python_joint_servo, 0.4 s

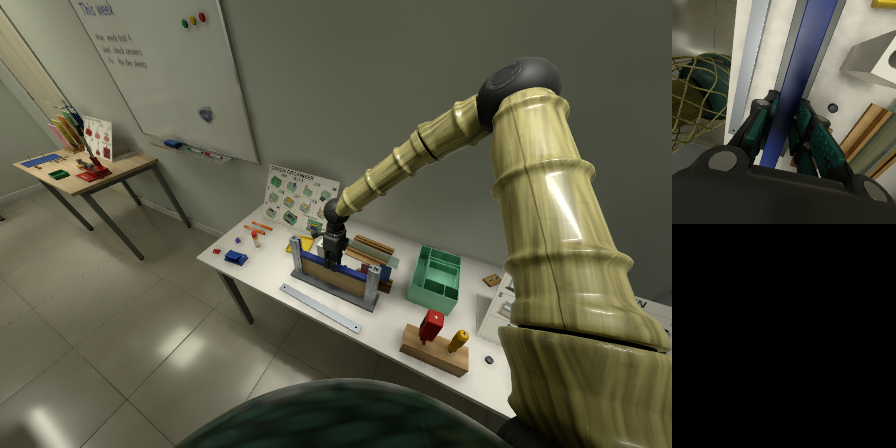R joints 119 20 34 108 122 40 1, 665 -74 153, -10 8 -99, 81 -57 -13, 24. Torso joints 719. Base. Camera 133 -13 825, 74 -10 -66, -14 -99 0
arm.servo_j([2.077, 0.342, 0.592, 1.889, 2.129, 0.705, 0.025])
arm.gripper.move(0.024)
torso.move(0.719)
base.move(0.000, 0.000, 0.000)

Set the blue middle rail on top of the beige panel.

arm.servo_j([2.070, 0.345, 0.594, 1.886, 2.134, 0.709, 0.019])
arm.gripper.move(0.039)
